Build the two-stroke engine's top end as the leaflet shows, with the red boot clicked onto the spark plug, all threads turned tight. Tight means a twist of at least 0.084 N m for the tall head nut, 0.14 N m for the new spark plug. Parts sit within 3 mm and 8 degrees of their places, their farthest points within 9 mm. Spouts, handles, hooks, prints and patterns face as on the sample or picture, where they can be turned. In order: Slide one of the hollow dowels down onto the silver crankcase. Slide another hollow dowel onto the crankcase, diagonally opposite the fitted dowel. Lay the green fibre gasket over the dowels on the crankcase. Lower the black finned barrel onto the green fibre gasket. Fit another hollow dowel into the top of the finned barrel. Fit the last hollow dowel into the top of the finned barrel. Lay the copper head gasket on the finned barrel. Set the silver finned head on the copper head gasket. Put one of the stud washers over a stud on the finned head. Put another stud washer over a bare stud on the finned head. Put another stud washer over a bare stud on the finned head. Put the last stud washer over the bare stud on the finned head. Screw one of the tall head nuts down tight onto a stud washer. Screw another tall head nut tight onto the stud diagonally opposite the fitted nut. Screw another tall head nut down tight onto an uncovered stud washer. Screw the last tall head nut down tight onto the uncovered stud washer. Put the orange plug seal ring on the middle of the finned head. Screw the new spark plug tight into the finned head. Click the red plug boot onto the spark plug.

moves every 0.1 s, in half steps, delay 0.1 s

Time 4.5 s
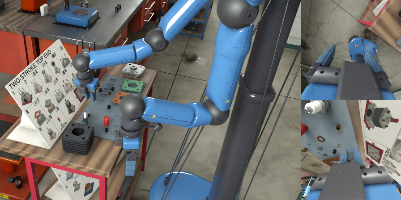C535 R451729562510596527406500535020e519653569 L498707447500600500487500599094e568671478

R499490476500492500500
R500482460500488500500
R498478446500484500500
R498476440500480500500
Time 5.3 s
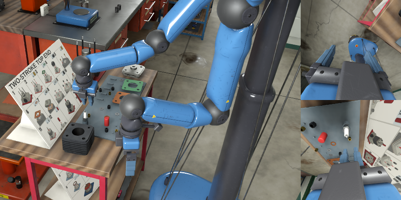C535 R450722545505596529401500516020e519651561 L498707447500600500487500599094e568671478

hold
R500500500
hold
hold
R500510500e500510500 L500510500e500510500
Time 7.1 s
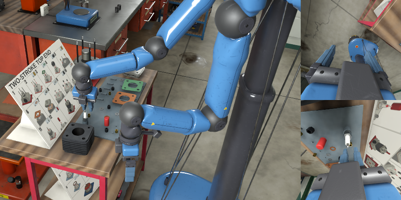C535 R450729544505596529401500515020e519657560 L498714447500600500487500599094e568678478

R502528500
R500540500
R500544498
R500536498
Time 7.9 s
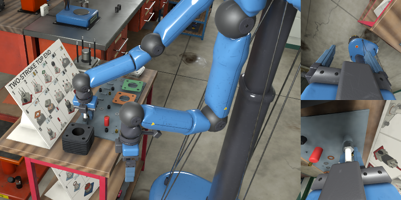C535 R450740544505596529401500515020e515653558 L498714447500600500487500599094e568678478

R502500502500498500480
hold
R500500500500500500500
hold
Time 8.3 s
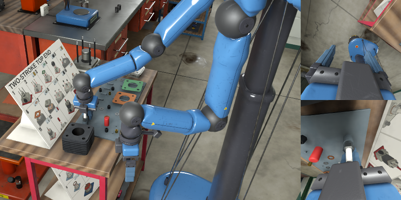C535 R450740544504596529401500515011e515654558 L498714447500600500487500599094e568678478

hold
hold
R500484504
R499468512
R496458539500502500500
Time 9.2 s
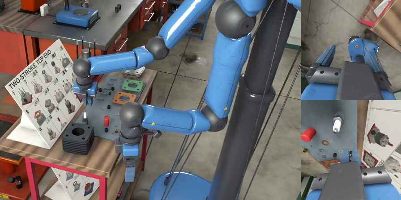C535 R449728556504596528401500517010e521661566 L498714447500600500487500599094e568678477

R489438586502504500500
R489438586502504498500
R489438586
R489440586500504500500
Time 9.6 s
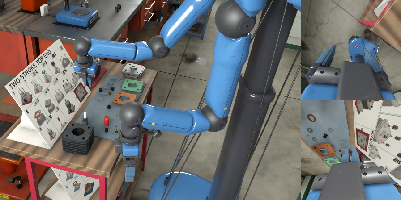C535 R446714575506596529402500519010e521663574 L498714447500600500487500599094e568678478

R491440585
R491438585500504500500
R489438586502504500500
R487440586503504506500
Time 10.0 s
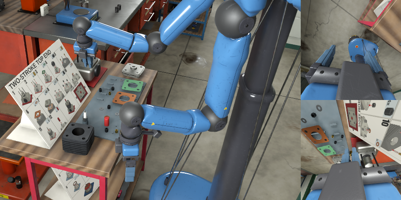C535 R444701594506596528402500522010e519661582 L498714447500600500487500599094e568678477

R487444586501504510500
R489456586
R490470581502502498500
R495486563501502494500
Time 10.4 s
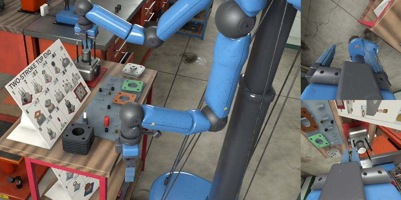C535 R441689613503596528403495524010e515659590 L498714447500600500487500599094e568678478

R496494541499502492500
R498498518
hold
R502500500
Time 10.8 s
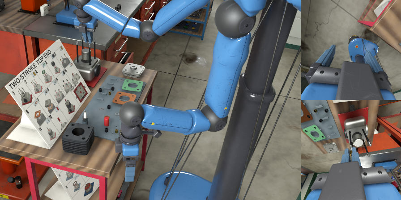C535 R440687623508596528403500526010e511655594 L498714447500600500487500599094e568678478

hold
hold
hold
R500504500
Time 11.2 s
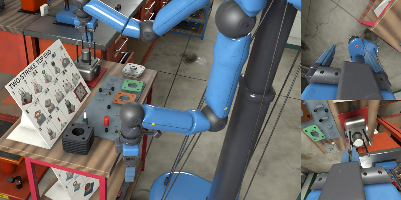C535 R441687623507596528403500526010e511655594 L498714447500600500487500599094e568678477

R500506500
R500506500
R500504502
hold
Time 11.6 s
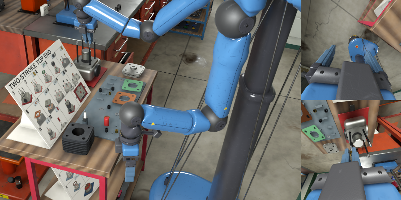C535 R440688623508596528403500526010e511655594 L498714447500600500487500599094e568678478

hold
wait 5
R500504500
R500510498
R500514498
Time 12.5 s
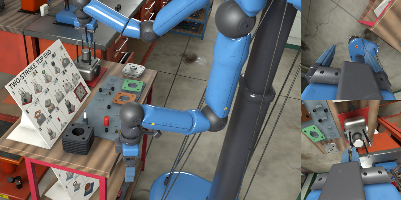C535 R440689624507596528403500526010e512655594 L498714447500600500487500599094e568678478

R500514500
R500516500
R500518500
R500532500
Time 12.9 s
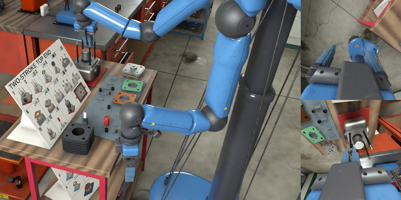C535 R440692623508596528403500526010e512656594 L498714447500600500487500599094e568678478

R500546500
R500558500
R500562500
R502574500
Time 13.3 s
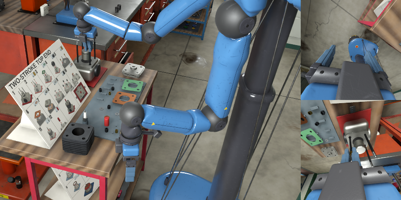C535 R440699624507595529403500526011e513657594 L498714447500600500487500599094e568678478

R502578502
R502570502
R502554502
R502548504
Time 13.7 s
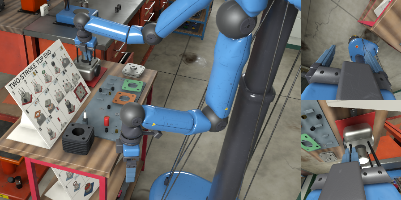C535 R440711623508595529403500526007e514657594 L499715446500600500487500599094e568678477

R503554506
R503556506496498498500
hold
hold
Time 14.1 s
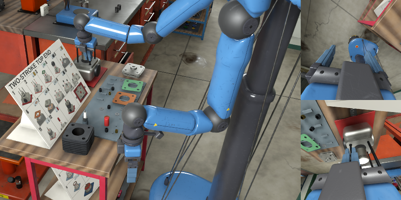C535 R440711623507595531403499526008e513656593 L500714446500600500487500599094e569678478

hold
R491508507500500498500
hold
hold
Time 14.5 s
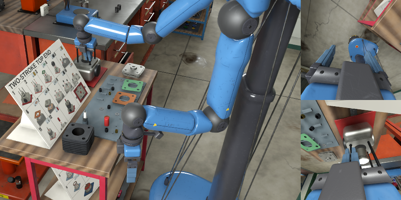C535 R440711623509595531403500526007e513656593 L499715446500600500487500599094e569678478

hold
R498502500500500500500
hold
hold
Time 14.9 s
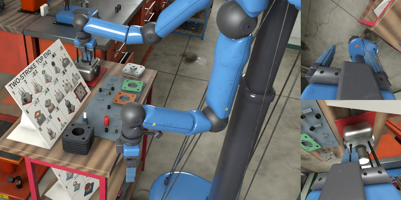C535 R440711623509595531404500527007e513657593 L499714446500600500487500599094e568678477

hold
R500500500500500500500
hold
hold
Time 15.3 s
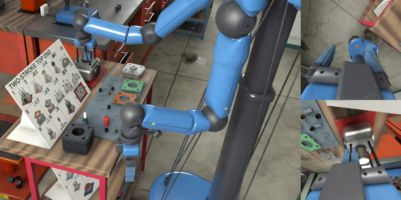C535 R440711623509595531404500527007e514657593 L498714447500600500487500599094e568678478

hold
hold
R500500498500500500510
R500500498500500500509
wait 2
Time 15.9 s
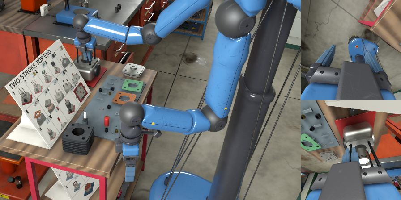C535 R440711623509595531404500527007e514657593 L498714447500600500487500599094e568678477

hold
hold
hold
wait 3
R500498500494496503500
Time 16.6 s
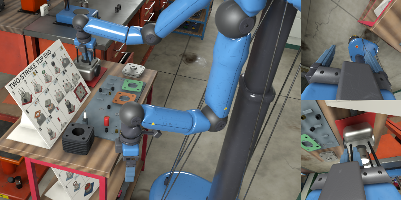C535 R440711623509595531404500527016e514657593 L498714447500600500487500599094e568678477

R500498500492496503500
hold
hold
R500512504
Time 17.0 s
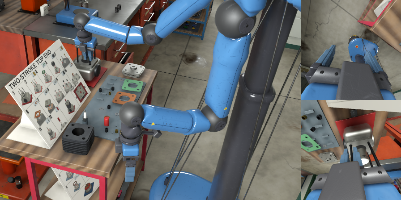C535 R440711623507596528403500525016e515658593 L498714447500600500487500599094e568678477

R503520506
R502502504
R502482502
R500482500
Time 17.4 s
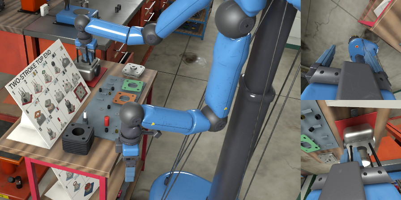C535 R440713624507596528403500525016e515658594 L498714447500600500487500599094e568678477

hold
hold
R500498500
R500484500
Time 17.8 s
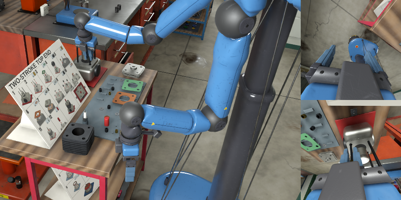C535 R440710624507596528403500525016e515658594 L498714447500600500487500599094e568678478

R500468500
R500448498
R502434498
R500442498
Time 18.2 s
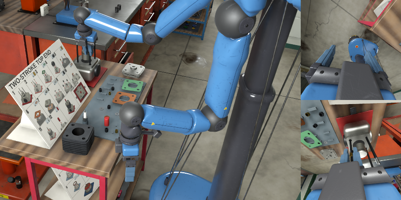C535 R440702623507596528403499525016e514658594 L498714447500600500487500599094e568678477

R500462498
R500482500
hold
hold
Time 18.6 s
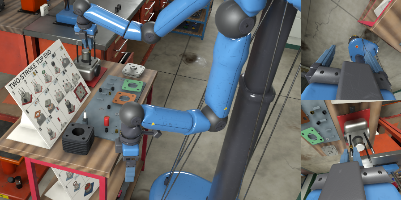C535 R440695623507596528403500525016e513656594 L498714447500600500487500599094e568678477

R500500500500500500492
hold
hold
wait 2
R502500500500500500497
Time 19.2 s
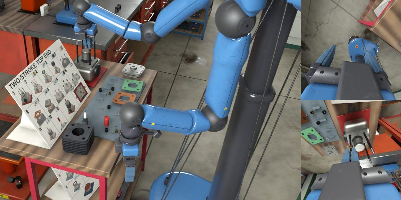C535 R440695623507596528403500525007e513656594 L498714447500600500487500599094e568678478

hold
hold
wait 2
R500514500
R500528500
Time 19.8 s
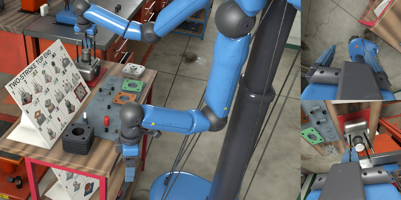C535 R440695623507596528403500525007e513656594 L498714447500600500487500599094e568678478

R502546500
R502564500498500498508
R502582500
R502596500
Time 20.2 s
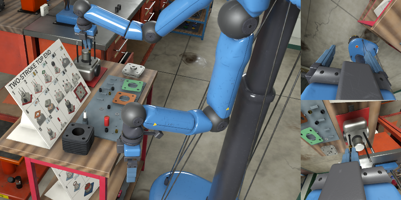C535 R440695623506595532403498526008e512656593 L499714446500600500487500599094e568678478

R502598504
R503568506
R503552506
R502536504
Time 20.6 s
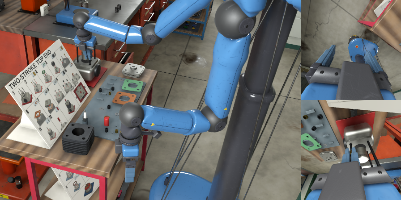C535 R440710623508595529403501526008e514658593 L498715447500600500487500599094e568678477

R502524502
hold
hold
hold
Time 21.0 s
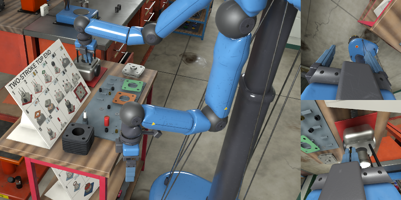C535 R440714623507596528403500525007e515658594 L498714447500600500487500599094e568678478

hold
R502516500
R502528500
R502538500
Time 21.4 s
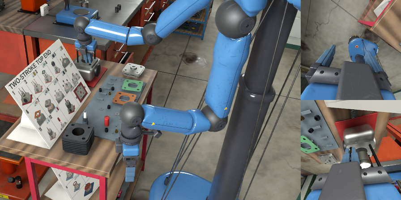C535 R440715623507596528403500526007e515658594 L498714447500600500487500599094e568678478

R502550500
R502556502
R503554506
R503544506
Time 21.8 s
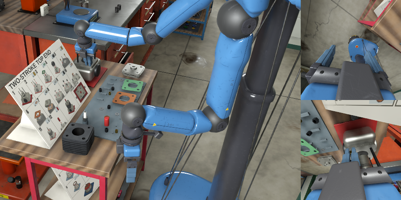C535 R440719622506595530403499525008e514657593 L499714446500600500487500599094e569678477

hold
hold
hold
hold
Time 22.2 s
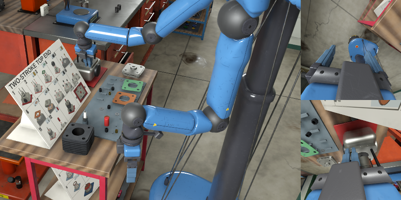C535 R440719622507595530403499526007e513657593 L499714446500600500487500599094e568678477

hold
R503524508496498498510
R503506508
R503470508
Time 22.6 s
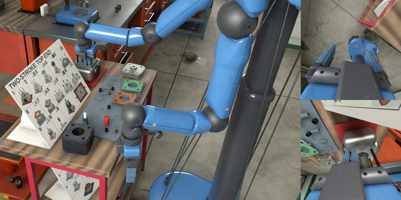C535 R440719622507595530403499525007e514657593 L499715446500600500487500599094e568678478

R503432506
R502400500
R504394498
R504400496500506504500
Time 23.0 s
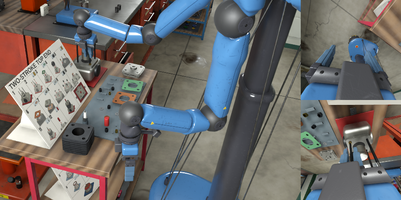C535 R440704623507596529403500525017e515658594 L498714447500600500487500599094e568678478

R507414491499518508500
R518454480499548524503
R531492469496578539500
R538518464490590537500
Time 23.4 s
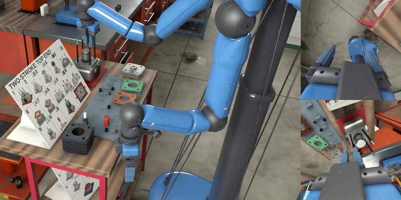C535 R443689620501596527414487549017e516659593 L498714447500600500487500599094e568678477

R539528466483592530500
R533536468478592520500
R527540471473590515500
R525542473473590507500
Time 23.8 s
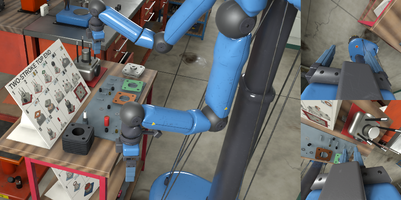C535 R451696612495599515469484594020e526666591 L498714447500600500487500599094e568678477

R527546473472590501500
R529546471471590495500
R531546469473592489500
R531544469474592481500
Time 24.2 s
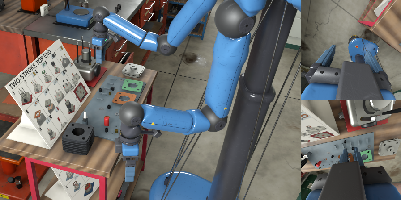C535 R457706606500600496537504593020e532669593 L498714447500600500487500599094e568678477

R531544471475592476500
R531544473481594474500
R529544471485594473500
R525544473490594483500
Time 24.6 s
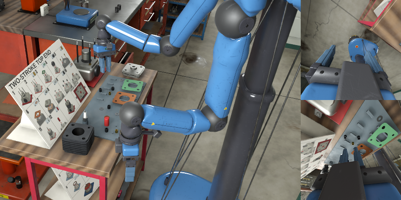C535 R464716600508597476589504545020e535670594 L498714447500600500487500599094e568678477

R522546476495594494500
R520542478498590500500
R518536482500580500500
R513526487500558500500
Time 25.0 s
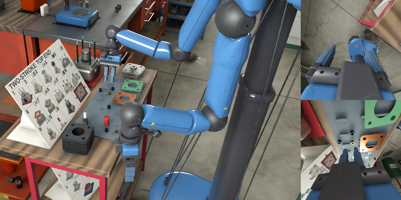C535 R468725594494596471598500478020e547675591 L498714447500600500487500599094e568678477

R507518493500538500500
R504510498500518500500
hold
R500500500500500500500
